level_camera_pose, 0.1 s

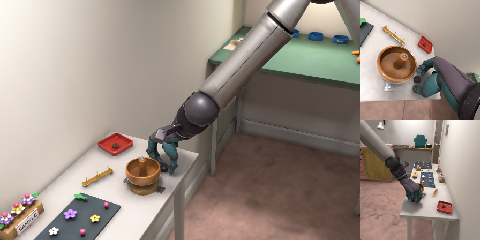R -42 621 818, 0 100 0, -71 0 70, 36, tips 15 21 124, 23 72 125, 6 72 125, -10 40 66, -21 39 59. Camera 640, 0 51 86, 100 0 0
R489655454500600500429500570036t500500500i500500500m500500500r500500500l500500500

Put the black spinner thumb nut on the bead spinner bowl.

R489656454500600500429500570036t500499500m500500499l501500500
